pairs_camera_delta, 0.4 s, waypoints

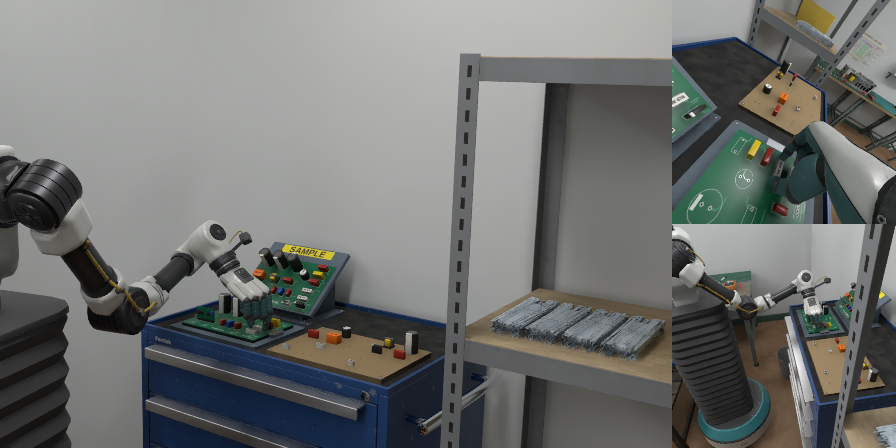R -177 227 1924, 9 95 29, 81 10 -57, 14, tips 15 26 125, 15 65 126, 7 44 68, -10 41 60, -22 40 55. Base. Camera 590, 3 -98 -18

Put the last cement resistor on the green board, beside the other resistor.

position x=-1 y=-4 z=-1 grip=+7 thumb thumb_x=+0 thumb_y=-3 thumb_z=+0 index index_x=+0 index_y=+6 index_z=+0 middle middle_x=+0 middle_y=+0 middle_z=+0 ring ring_x=+0 ring_y=+0 ring_z=+0 little little_x=+0 little_y=+0 little_z=+1 | base forward=+0 left=+0 turn_left=+0.0
